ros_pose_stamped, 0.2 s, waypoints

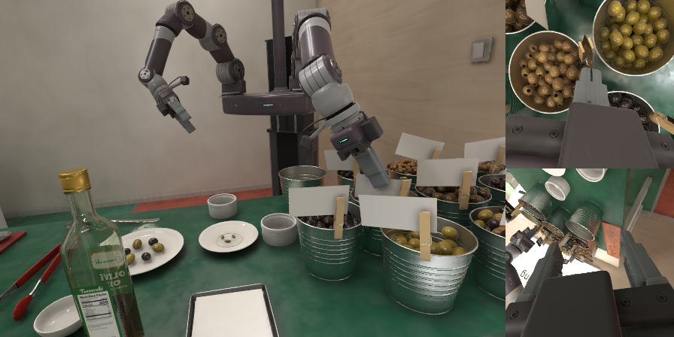R 456 -45 270, -3 73 -68, -61 -55 -57, 72. L 511 568 185, -16 47 -87, 99 5 -15, 1. Camera 1052 690 376, -75 -60 -29, -61 79 -7
right_pose: {position: {x: 0.4564, y: -0.0452, z: 0.2699}, orientation: {x: -0.870, y: 0.290, z: 0.139, w: 0.374}}
right_gripper: {position: 0.0725}
left_pose: {position: {x: 0.5110, y: 0.5682, z: 0.1848}, orientation: {x: -0.680, y: -0.686, z: -0.118, w: 0.230}}
left_gripper: {position: 0.0005}

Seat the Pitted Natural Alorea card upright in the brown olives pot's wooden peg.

right_pose: {position: {x: 0.4565, y: -0.0456, z: 0.2698}, orientation: {x: -0.870, y: 0.290, z: 0.139, w: 0.374}}
left_pose: {position: {x: 0.5117, y: 0.5685, z: 0.1883}, orientation: {x: -0.680, y: -0.686, z: -0.117, w: 0.231}}
left_gripper: {position: 0.0004}
